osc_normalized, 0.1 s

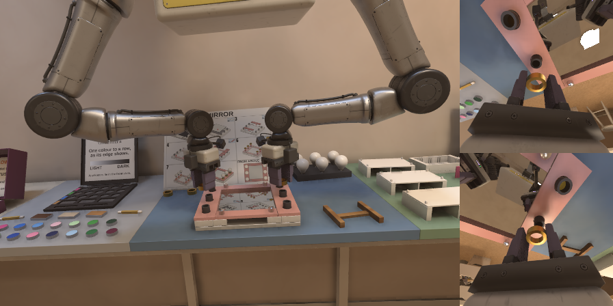R 100 -95 92, 1 0 -100, 63 -78 0, 33. L 87 123 96, 1 0 -100, -64 -77 0, 33. Base. Camera -645 -13 361, 97 7 -24, 6 -100 -8

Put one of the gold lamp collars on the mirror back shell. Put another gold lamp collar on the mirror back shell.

[-0.105, -0.006, -0.007, -0.002, 0.005, 0.100, 1.00, -0.097, -0.017, -0.002, -0.003, 0.004, -0.100, 1.00, 0.000, 0.000, 0.000]
